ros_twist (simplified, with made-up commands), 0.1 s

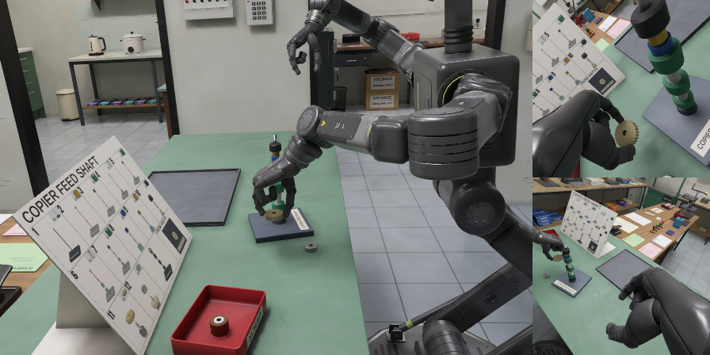R 376 -193 337, -17 39 -91, 92 40 0, 26, tips 15 18 124, 15 75 125, 6 44 74, -10 40 66, -21 39 59. L 453 240 97, 1 0 -100, -99 13 -1, 23, tips 15 -20 124, 15 -73 125, 7 -44 63, -10 -42 56, -22 -42 51. Base. Camera 364 1199 540, 10 -93 -35, -99 -8 -6

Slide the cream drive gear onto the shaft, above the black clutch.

right_twist: {linear: {x: 0.000, y: 0.000, z: 0.000}, angular: {x: 0.00, y: 0.00, z: 0.00}}
right_gripper: {position: 0.026}
right_thumb: {thumb_x: 0.000, thumb_y: 0.000, thumb_z: 0.000}
right_index: {index_x: 0.000, index_y: 0.000, index_z: 0.000}
right_middle: {middle_x: 0.000, middle_y: 0.000, middle_z: 0.000}
right_ring: {ring_x: 0.000, ring_y: 0.000, ring_z: 0.000}
right_little: {little_x: 0.000, little_y: 0.000, little_z: 0.000}
left_twist: {linear: {x: -0.007, y: -0.055, z: 0.227}, angular: {x: 0.00, y: 0.00, z: 0.00}}
left_gripper: {position: 0.008}
left_thumb: {thumb_x: 0.000, thumb_y: 0.000, thumb_z: 0.000}
left_index: {index_x: 0.000, index_y: 0.000, index_z: 0.000}
left_middle: {middle_x: 0.000, middle_y: 0.000, middle_z: 0.000}
left_ring: {ring_x: 0.000, ring_y: 0.000, ring_z: 0.000}
left_little: {little_x: 0.000, little_y: 0.000, little_z: 0.000}
cmd_vel: {linear: {x: 0.000, y: 0.000}, angular: {z: 0.00}}
